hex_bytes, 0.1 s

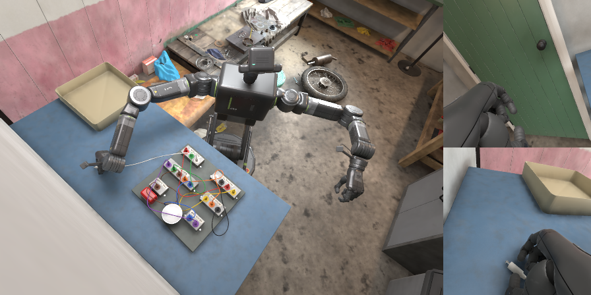R -438 1095 516, -36 92 -15, -39 0 92, 11, tips 18 29 106, 17 65 108, 6 43 74, -10 40 66, -21 39 60. L 615 912 355, -26 91 -34, 12 38 92, 11, tips 17 -29 106, 17 -65 108, 6 -44 74, -10 -40 66, -21 -39 59. Base. Camera 1103, 11 85 52, 99 -13 0

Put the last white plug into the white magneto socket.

7EE80482D800800800E26800800800800800800800800800800800800800800800800800800800800800E30800800800800800800800800800800800800800800800800800800
